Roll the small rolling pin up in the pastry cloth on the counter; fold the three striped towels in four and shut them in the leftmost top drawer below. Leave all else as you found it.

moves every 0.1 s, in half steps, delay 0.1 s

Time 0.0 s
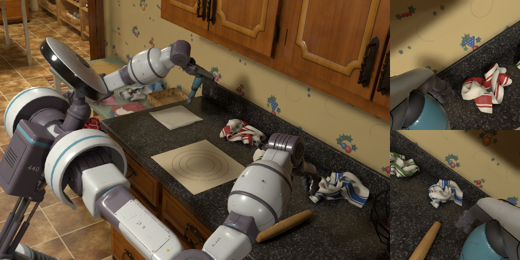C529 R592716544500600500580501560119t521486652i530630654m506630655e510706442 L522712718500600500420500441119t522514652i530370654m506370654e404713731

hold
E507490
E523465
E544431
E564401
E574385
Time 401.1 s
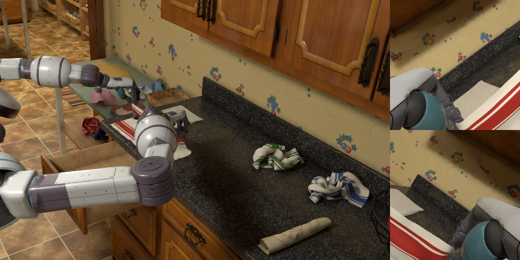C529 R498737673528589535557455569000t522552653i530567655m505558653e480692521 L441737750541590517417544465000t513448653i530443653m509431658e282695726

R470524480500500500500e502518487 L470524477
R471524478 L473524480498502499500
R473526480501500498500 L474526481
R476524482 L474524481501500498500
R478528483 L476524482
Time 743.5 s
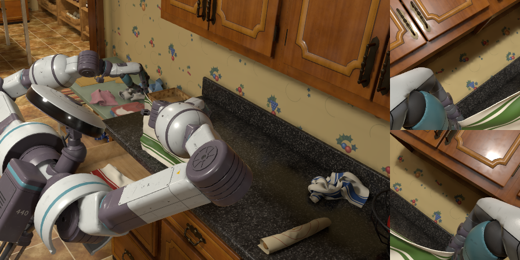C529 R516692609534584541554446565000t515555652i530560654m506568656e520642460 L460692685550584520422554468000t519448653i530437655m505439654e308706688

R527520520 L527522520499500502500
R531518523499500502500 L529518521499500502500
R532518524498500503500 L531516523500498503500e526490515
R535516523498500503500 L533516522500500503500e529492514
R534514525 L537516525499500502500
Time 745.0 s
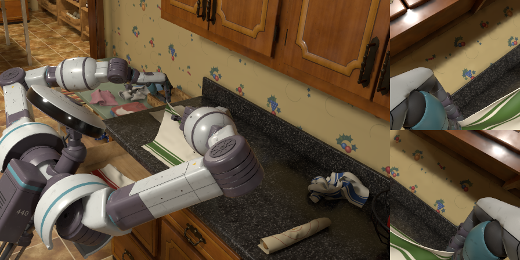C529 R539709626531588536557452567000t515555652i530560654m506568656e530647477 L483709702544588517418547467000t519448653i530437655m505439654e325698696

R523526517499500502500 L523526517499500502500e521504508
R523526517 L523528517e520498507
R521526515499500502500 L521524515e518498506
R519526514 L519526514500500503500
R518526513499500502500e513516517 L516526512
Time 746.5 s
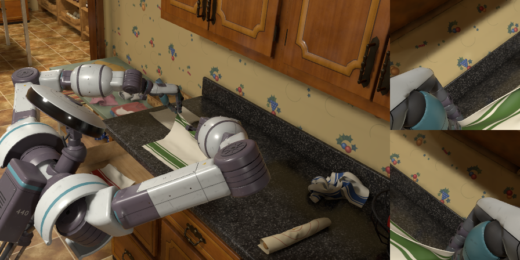C529 R551725634528590533557456569000t515555652i530560654m506568656e537655487 L495725711541590516417544466000t519448653i530437655m505439654e336699699

hold
hold
hold
hold
hold
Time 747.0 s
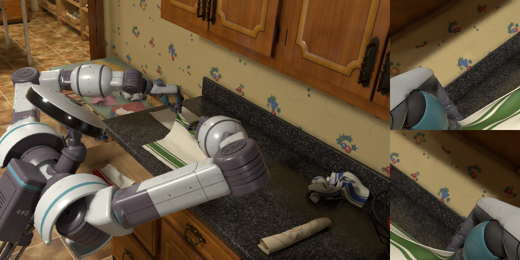C529 R551725634528590533558456569000t515555652i530560654m506568656e537655487 L495725711541590516417544466000t519448653i530437655m505439654e336699699

hold
hold
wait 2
R511506506500498500500 L505506504499498502500
R522512511500496500500 L508512509
R528518513 L510518510500496500500
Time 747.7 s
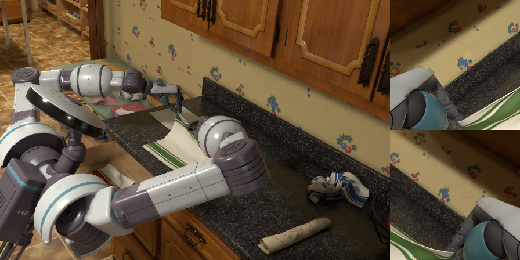C529 R551725634528590533557456569000t515555652i530560654m506568656e537655488 L495725711541590516417544466000t519448653i530437655m505439654e336698699

R526518512502496501500 L508518509
R518516509 L504518505500496500500
R514516505500496500500 L500514503500494500500
R506514502500496500500 L497514500
R501512498 L495512496
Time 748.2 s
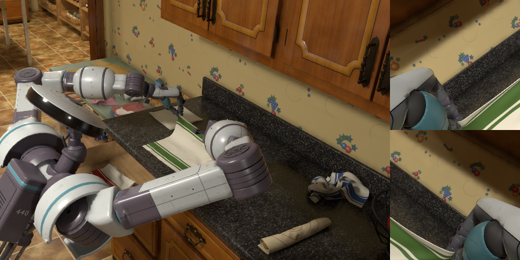C529 R557730637527590534555457571000t515555652i530560654m506568656e539658489 L497730713540590517418544463000t519448653i530437655m505439654e338699700

R489510492 L487512490502498501500
R477510483 L477510483
R468508476 L467508478
R464508471 L462508474
R463510473 L463510473
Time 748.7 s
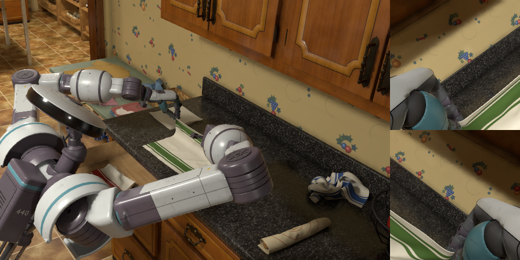C529 R553732634526590535554456572000t515555652i530560654m506568656e540660487 L492733710540590519419544462000t519448653i530437655m505439654e334701699

R466514475 L466514475500500500500
R469516477500500500500 L469516477
R471518479501500498500 L471518479498500499500
R471520479 L471518479
R473522480 L471520479501500498500
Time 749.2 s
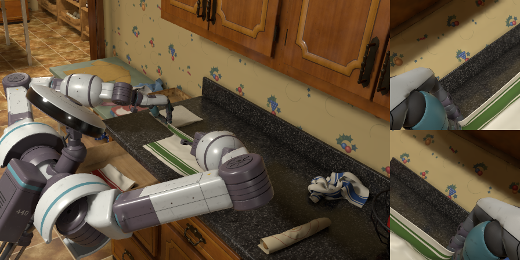C529 R545736628527589536554455571000t515555652i530560654m506568656e540662482 L484736703540590519419545462000t519448653i530437655m505439654e325704696

R473522480500500500500 L473520480
R473522480 L471522481
R474522481501500498500 L474524481500500500500
R476524482 L474524481
R476524482 L476522482501500498500
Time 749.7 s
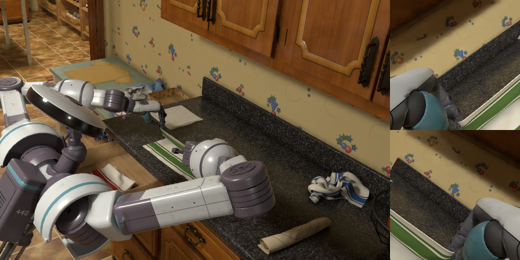C529 R537741623528589536553454571000t515555652i530560654m506568656e541666480 L476741698541589519420546462000t519448653i530437655m505439654e318708693

R477524483500500500500 L477522483
R479524485 L478524486
R481524486 L481524486
R482524487500500500500 L482524487
R484524488 L484522488501500498500
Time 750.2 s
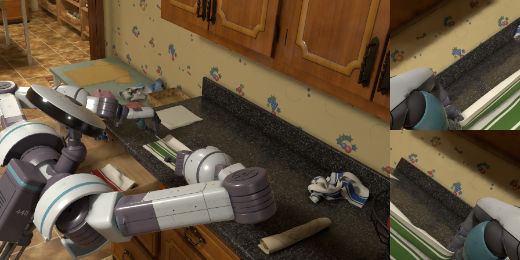C529 R532747619528589537553453571000t515555652i530560654m506568656e543670479 L471747694542588520420547462000t519448653i530437655m505439654e312711690

R486522489501500498500 L484522488
R486520489504500498500 L486520489501500496500
R486520489505500496500 L484520491502500494500
R488518489506500495500 L486516492503500492500
R492510494 L492510494
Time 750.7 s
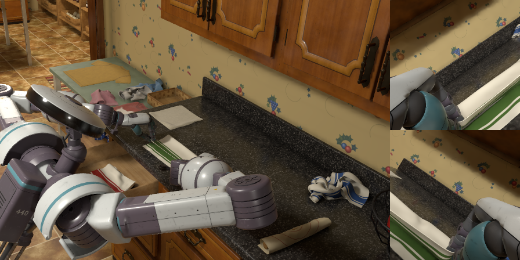C529 R528752616529587539552451570000t515555652i530560654m506568656e544675479 L467752692544587521421549463000t519448653i530437655m505439654e307714688

L497504498
hold
hold
R500500500
hold
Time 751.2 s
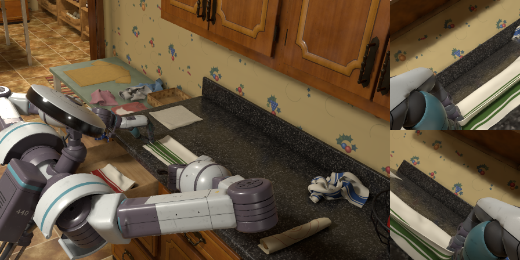C529 R527754615531586541551449569000t515555652i530560654m506568656e545677479 L466754690547586522422551463000t519448653i530437655m505439654e306715687

hold
Rt510525489i498484492m501488493 L500498500t506473488i499519491m501507496
R500498500t508506496i499500498m500499496 Lt504492496i500504497m501495499
R500494500t507486501i499516502m500511499 L500496500t503512500i501488500m500483501
R500494500t506479502i498521502m500512499 L499494502t503518501i501484500m500483501
R500496500t507477503i498521501m500512500 Lt503519501i500481500m500484501
Rt502488501i499511500m500505500 L500498500t501510501i500490500m500493501
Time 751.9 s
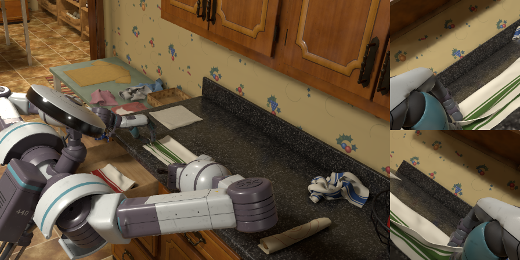C529 R527753615531586541551449569009t520545652i531572655m506577655e545676478 L466753691547586521423551463010t521457653i530427655m506425654e306715686

Rt500497500i499503500 Lt500502500i501498500m500497500
Ri500499500 Li500502500
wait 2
R500500497t500501500 L498500499
R496500489 L490500497
R490498480 L478498496
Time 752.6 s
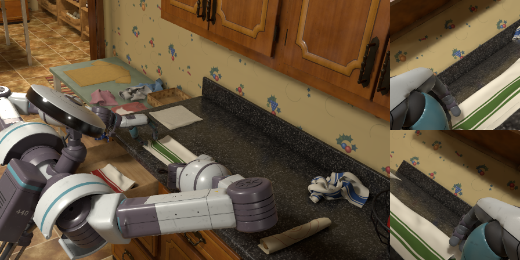C529 R527753615531586541551449569027t522534653i530581655m506582655e545676478 L466753690547586522423551463027t521465653i530419655m506418654e305715686

R485494474 L469494495
R483490473 L466488492
R488490479 L470486493e468504479
R494492491 L476484495
L485492496
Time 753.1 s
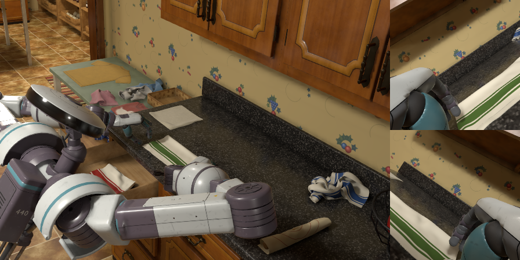C529 R524751609531586541551449569026t522535653i530581655m506582655e544676473 L459751689547586522423552463027t521465653i530419655m506418654e298717681

L496496499
R500500500
hold
R502500497 L499498502
R510500487499496502500 L496490505502504501500
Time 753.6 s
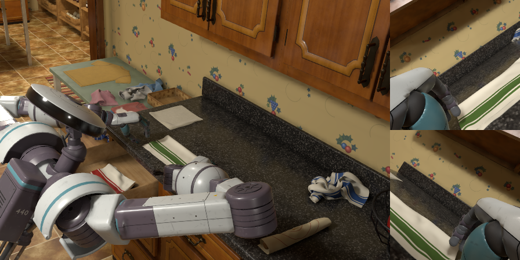C529 R523751609531586541551449569026t522535653i530581655m506582655e543676472 L457750689547586522423551463027t521465653i530419655m506418654e296717680

R519500477495494504500 L493482510502506501500
R525498469494490505500 L493474510500506503500
R527498467492490507500 L493474510502508504500t500501500i500499500
R527496470492490507500 L497476508504510505500
R525496473494490505500 L499478504502514507500t500502500i500498500m500499500
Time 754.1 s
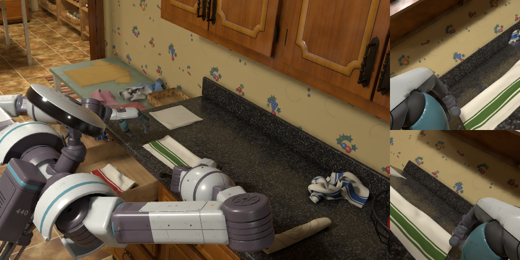C529 R528751603526588539549453574026t522535653i530581655m506582655e540677460 L456745690546586520420551468027t521465653i530419655m506418654e294718678

R524492478495490504500 L506478499502520507500
R525490479496492502500 L512478497503522510500m500498500
R527484483496492502500 L519476494504524511500t500502500i500498500m500498500
R529480484496492502500e479496465 L526476489504526511500t500501500i500499500
R530476487496490502500 L531478485504526511500t500503500i500497500m500498500
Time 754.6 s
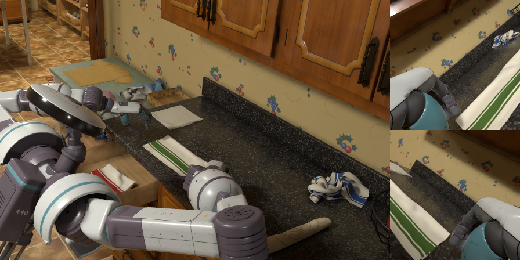C529 R534749597520591537544458580026t522535653i530581655m506582655e534676448 L457739690543589516412545484031t521468653i530417655m506416654e297716681

R528472489496490502500 L535480483504528511500t500501500i500499500
R532468491496490502500 L541478481506528512500t500503500i500497500m500497500
R533468492493490502500 L544480481506528512500t500501500i500499500m500499500
R535466493493490502500 L547484477506528512500t500504500i500497500m500497500
R535466493496490502500 L548488476503530512500t500501500i500499500m500499500
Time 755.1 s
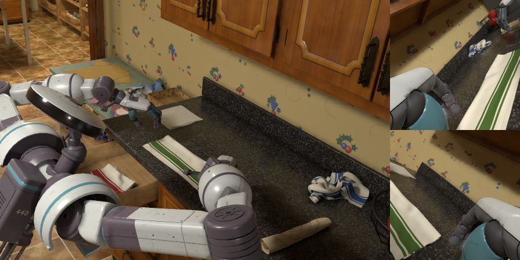C529 R542742594515593535537462585026t522535653i530581655m506582655e529670442 L466734685537592511407536508037t521470653i530413655m506413654e310710689

R533468492496490502500 L546490474503530512500t500504500i500496500m500496500e574476535
R534472491496490502500 L546492474506528512500t500501500i500499500m500499500
R530476493496490502500 L539500477506526509500t500504500i500496500m500496500
R525484493496492502500e453398547 L534502481504522508500
R526482495496494499500e461418543 L530504483503520510500t501502500i500499500m500499500
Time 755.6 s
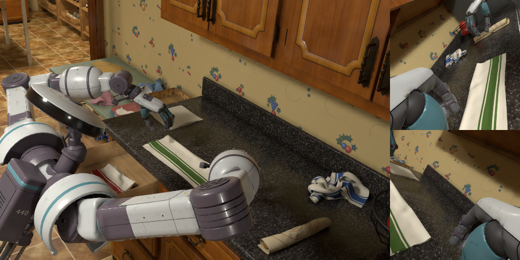C529 R550734592510594533529466589026t522535653i530581655m506582655e520651446 L478732679530595507409526534043t521474653i530410655m505410654e328704697

R529480494496496499500e496496499 L533504482504520508500t501503500i500498500m500498500
R530482493497496500500e530568460 L535506479504520508500t501500500i500501500m500501500
R532486487498494503500e540596450 L540510473504522511500t500503500i500497500m500497500
R535482486496492502500 L544512471504524511500t499500500i500500499m501500500
R532480491496492502500 L546518472504524511500t500503500i500496500m500496500
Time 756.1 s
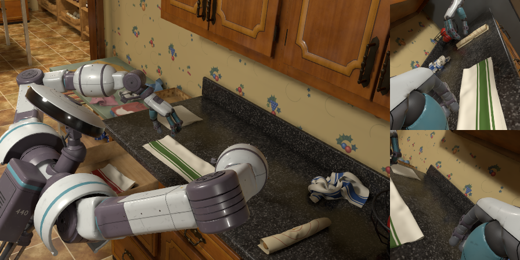C529 R557729591509595530525468591026t522535653i530581655m506582655e520653445 L486733673523597506416517551049t522477653i530408655m505408654e343700701

R531480495497492500500 L543520475506524509500t499500500i501500500m501500500
R531482495497492500500 L542520474506522509500t500503500i500497500m500497500
R532484494497494500500 L541520471504522508500t500501500i500501500m500501500
R530486493497494500500 L540522470504520508500t500504500i500497500m500497500
R529488494497494500500 L537522473504518508500t501500500i499500500m499500500e568504503
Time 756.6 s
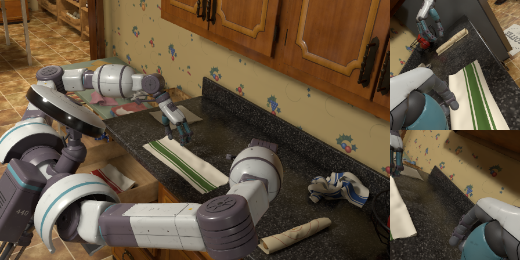C529 R566725589506596528519472594026t522535653i530581655m506582655e525665442 L497738666516599506427508568054t521479653i530405655m506405655e362696704

R525488496499494502500 L535522476504518508500t500503500i500496500m500496500e564502500
R524488498499496502500 L534522478502516507500t500503500e560504500
R517490497499496502500 L525514483502512504500
hold
hold
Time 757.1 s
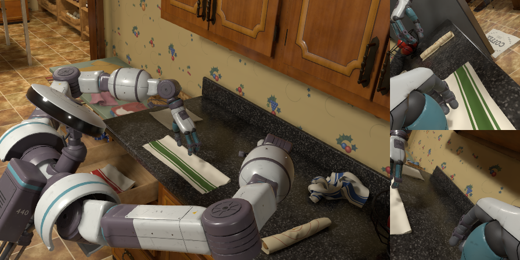C529 R572722587504596526515474595026t522535653i530581655m506582655e528668443 L505743660510599507437501578061t521482653i530402655m506401655e378697704

L497500500
hold
L501506498
L501512498
L500520497
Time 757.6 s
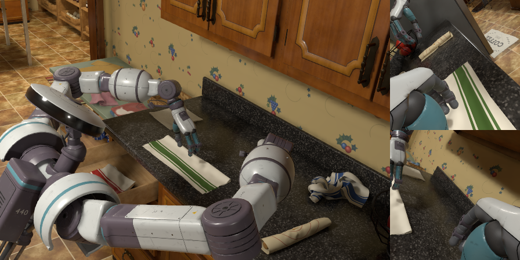C529 R572722587504596526515474595026t522535653i530581655m506582655e528668443 L506744660511599507438501579062t521483653i530401655m506401655e378697704

R500500500 L497526498500502500500
L498528496
L500528497
L500526497500502500500
L500524497
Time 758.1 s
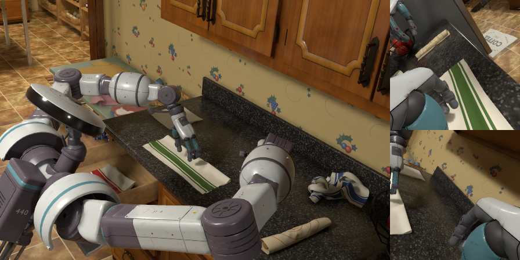C529 R572722587504596526515474595026t522535653i530581655m506582655e528668443 L505750659511599507439501579062t521483653i530401655m506401655e378699704

L500516497
hold
hold
hold
L500504500
L499512502
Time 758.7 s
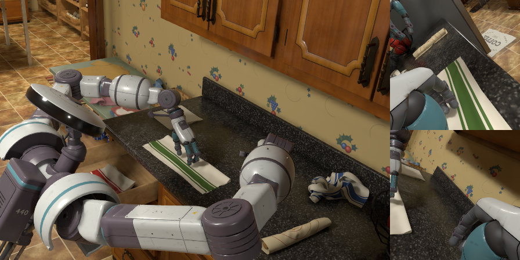C529 R572722587504596526515474595026t522535653i530581655m506582655e528668443 L505754659511599507440501580062t521483653i530401655m506401655e378700704

L499518502
L502518501
L503514500
L502512501
hold
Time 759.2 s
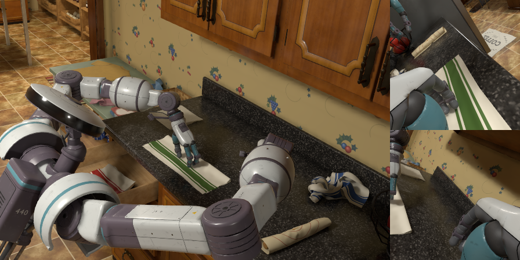C529 R572722587504596526515474595026t522535653i530581655m506582655e528668443 L505757659511599506440502580062t521483653i530402654m506401655e378701704

L500510500
L500508500i500499500
Li500498500
Lt501499500
Li500498501
hold
Li500499501
L502510501t501496500i500503500m500504500
Lt500495500i500505500m500505500
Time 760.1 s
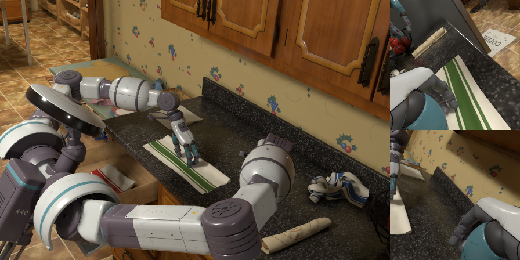C529 R572722587504596526515474595026t522535653i530581655m506582655e528668443 L505757659511599506440502580062t521483653i530402655m506401655e378701704

L502508501t500495500i500505500m500505500
Lt500495500i500505500m500505500
Lt500496500i500505500m500505500
Lt500496500i500505500m500505500
Lt500496500i500506500m500505500
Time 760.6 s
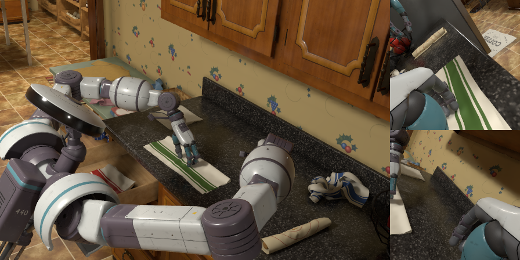C529 R572722587504596526515474595026t522535653i530581655m506582655e528668443 L506757658511599506440502580051t521478653i529406655m506409655e378701704

L499510502t500496500i500506500m500505500
Lt500496500i501506500m500505500
Lt500496500i501506500m500505500
Lt500495500i501506500m500505500
L500508503t500495500i500506500m500505500
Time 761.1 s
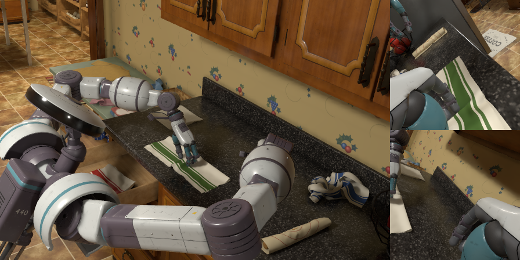C529 R572722587504596526515474595026t522535653i530581655m506582655e528668443 L506756658511599506440502580039t521473653i530412655m506416655e378701704

Lt500495500i500506500m500505500
Lt500495500i500506500m500505500
L499510502t500495500i500506500m500506500
Lt500495500i500506500m500506500
Lt500494500i500507500m500506500
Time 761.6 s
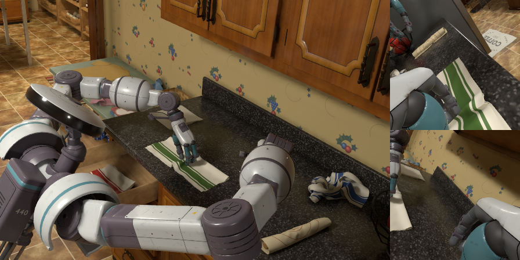C529 R572722587504596526515474595026t522535653i530581655m506582655e528668443 L506756658511599506440502580025t521467654i530419655m506424655e378701704

L498508503t500494500i500507500m500506500
Lt500494500i500501500m500506500
L500510503t500494499m500506499
Lt500493499i500499499m500506499
Lm500507499
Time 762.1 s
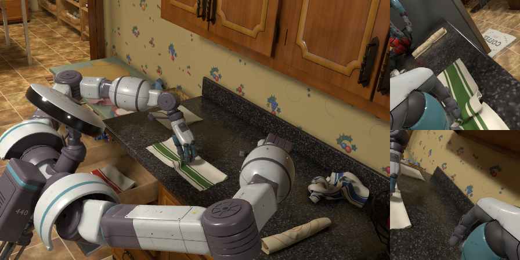C529 R572722587504596526515474595026t522535653i530581655m506582655e528668443 L505756659511599506440502580011t521460654i529425655m506432655e378701704

L499508502t500495500
Lt500496500m500504499
Lt500495500i500499500
L500508503t500494500
Lt500496499m500502499
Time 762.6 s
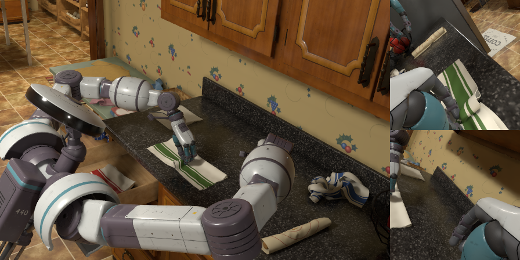C529 R572722587504596526515474595026t522535653i530581655m506582655e528668443 L505757659511599507440501580003t521454654i529425654m506437655e378701704

Lt501487495i500507498m500506497
Lt503475490i500515495m501511495
Lt504467485i500520493m501514493
L500508500
hold
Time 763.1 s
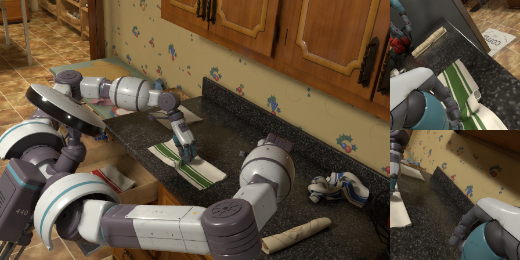C529 R572722587504596526515474595026t522535653i530581655m506582655e528668443 L506757659511599507440501580000t522449653i530429653m505437655e378701704

hold
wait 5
L500502500
L498494499
L498486499
L499480502499500502500
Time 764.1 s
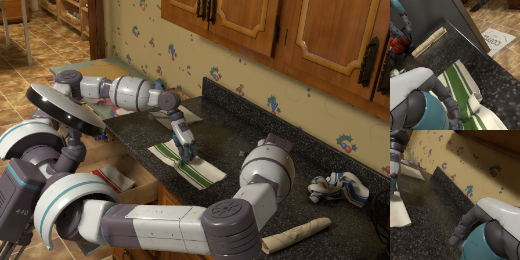C529 R572722587504596526515474595026t522535653i530581655m506582655e528668443 L505756659511599507440501580000t523448652i530429653m503439654e378701704

L499476502
L500476500
L500474500502500501500
L500472500
L501472498e500496500
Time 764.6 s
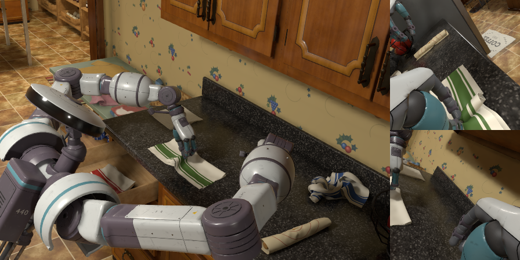C529 R572722587504596526515474595026t522535653i530581655m506582655e528668443 L505750659510599507440500580000t523448652i530430653m503439654e378698704

L501472498
L500470500
L500468500
L500468500
L500466500
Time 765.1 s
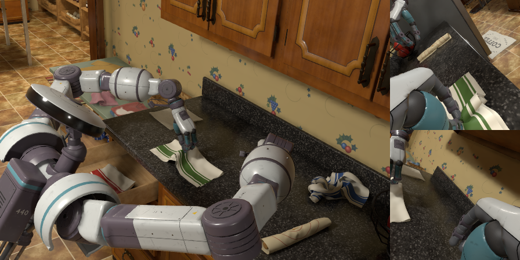C529 R572722587504596526515474595026t522535653i530581655m506582655e528668443 L505742659510599507440500580000t523448652i530430653m503439654e379696704

L500466500
L500466500
L500466500
L500464500
L500464500
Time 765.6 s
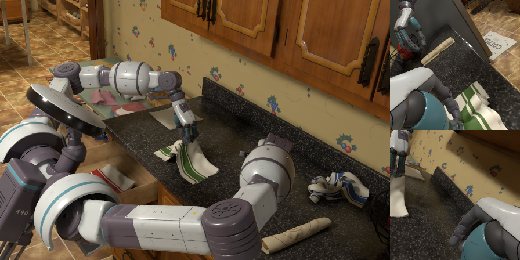C529 R572722587504596526515474595026t522535653i530581655m506582655e528668443 L505733659510599507440500580000t523448652i530430653m503439654e379692703

L502464501
L502466501e504492498
L500466500e504492498
L500466500e504492498
L500464500
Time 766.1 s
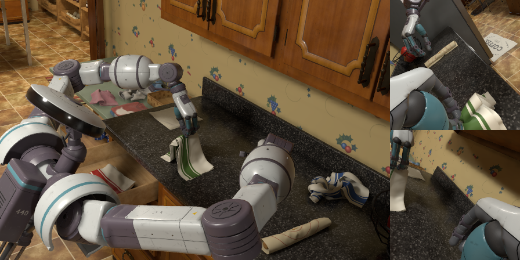C529 R572722587504596526515474595026t522535653i530581655m506582655e528668443 L505724659510599507440500580000t523448652i530430653m503439654e380689702

L500466500
L500466500
L500468500
L500468500
L500468500
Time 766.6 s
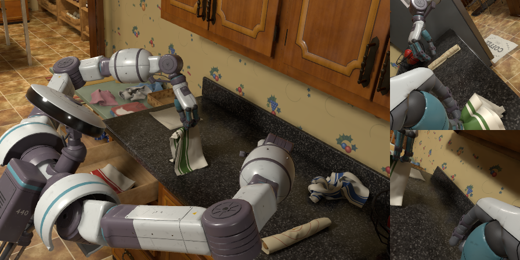C529 R572722587504596526515474595026t522535653i530581655m506582655e528668443 L505715659510599507440500580000t523448652i530430653m503439654e381685701

L500470500
L500472500
L500472500
L500474500
L500474500
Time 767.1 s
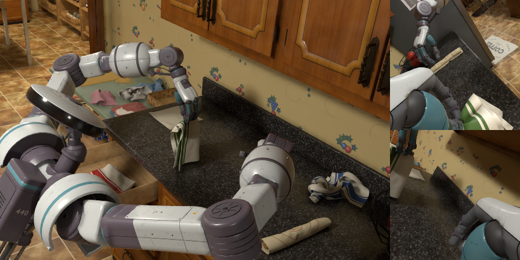C529 R572722587504596526515474595026t522535653i530581655m506582655e528668443 L505708659510599507440500580000t523448652i530430653m503439654e381681700

L500476500
L500478500
L500480500e506500499
L500482500e506500499
L502490501
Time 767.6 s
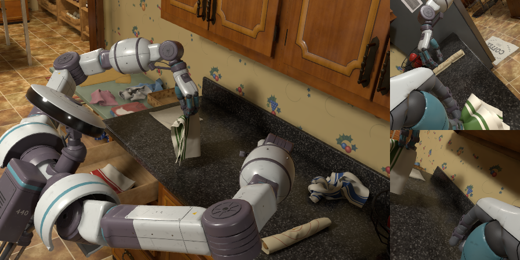C529 R572722587504596526515474595026t522535653i530581655m506582655e528668443 L505702659510599507440500580000t523448652i530430653m503439654e382679700

hold
hold
hold
hold
hold
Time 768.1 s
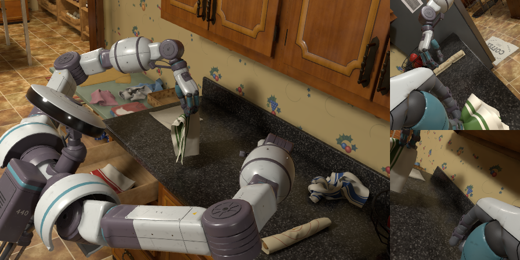C529 R572722587504596526515474595026t522535653i530581655m506582655e528668443 L505701659510599507440500580000t523448652i530430653m503439654e383679700

hold
hold
hold
hold
hold
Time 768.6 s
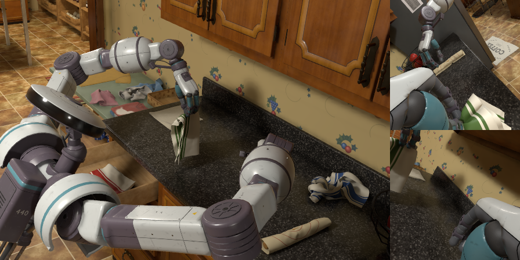C529 R572722587504596526515474595026t522535653i530581655m506582655e528668443 L505701659510599507440500580000t523448652i530430653m503439654e383679700

hold
hold
hold
hold
hold
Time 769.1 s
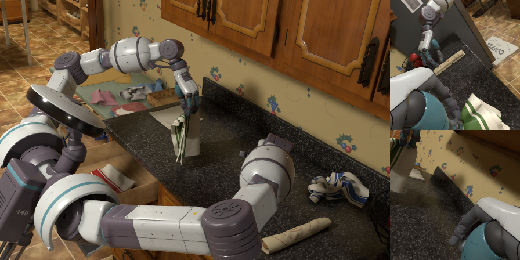C529 R572722587504596526515474595026t522535653i530581655m506582655e528668443 L505701659510599507440500580000t523448652i530430653m503439654e383679700

hold
hold
hold
hold
hold
